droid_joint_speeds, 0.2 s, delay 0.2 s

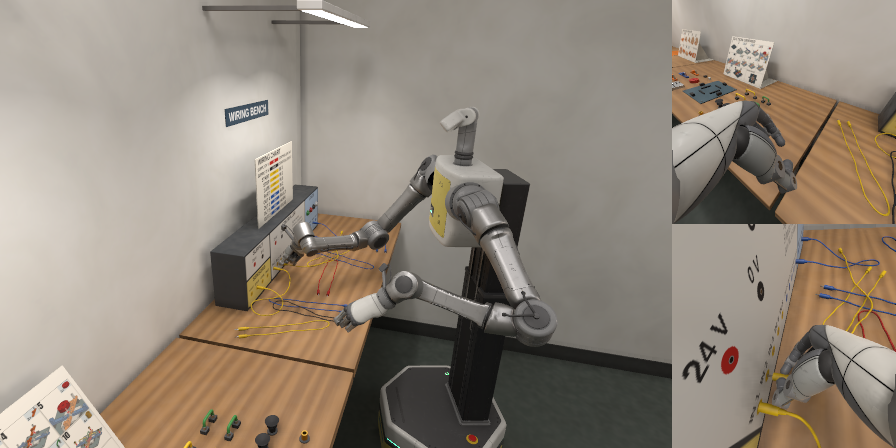R joints 35 7 -25 72 -11 -97 155, 732 -217 56, 61 8 -79, -34 -87 -36, 0, tips 18 39 122, 19 61 124, 7 49 68, -11 46 61. L joints -19 58 -4 136 23 -53 91, 482 396 184, 35 -49 -80, -82 -58 0, 12, tips 16 -30 122, 18 -71 123, 6 -47 80, -11 -43 71. Torso joints 804. Base. Camera 557 1475 932, -3 -93 -37, -100 3 2

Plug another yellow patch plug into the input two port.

[0.07, 0.00, 0.01, -0.13, 0.03, 0.07, 0.00, 1.00, 0.003, 0.026, -0.014, 0.007, -0.024, -0.016, 0.000, 0.000, 0.000, 0.000, 0.000, 0.000, 0.01, 0.00, -0.01, 0.00, 0.00, 0.00, 0.00, 0.88, 0.000, 0.000, 0.000, 0.000, 0.000, 0.000, 0.000, 0.000, 0.000, 0.000, 0.000, 0.000, 0.000, 0.000, 0.000, 0.00]
